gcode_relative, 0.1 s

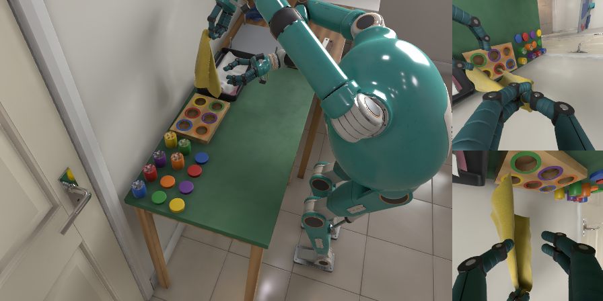R 517 -18 171, 85 50 -18, -51 86 0, 44, tips 0 -31 145, 12 30 147, -12 30 146. L 577 -8 326, 24 66 -71, 25 66 71, 0, tips 0 -1 141, 12 -2 145, -12 -2 146. Base. Camera 181 1010 1009, 21 -62 -76, -94 -33 1

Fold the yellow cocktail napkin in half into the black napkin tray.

T1 G91 G1 X0.0 Y0.0 Z0.0 A0.0 B0.0 C0.0 S44.2
